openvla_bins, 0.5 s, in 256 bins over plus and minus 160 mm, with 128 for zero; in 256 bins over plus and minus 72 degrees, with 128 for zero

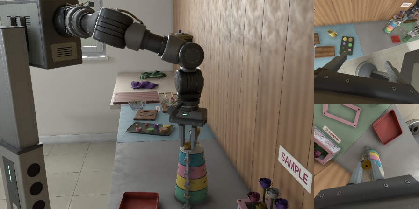R 99 127 1045, 2 96 29, -90 -11 42, 26. L -322 -344 1623, 54 83 -9, -43 18 -88, 110. Base. Camera 659, -2 -96 -28

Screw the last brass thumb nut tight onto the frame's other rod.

128 128 128 130 229 158 0 128 128 128 128 128 128 255 128 128 128
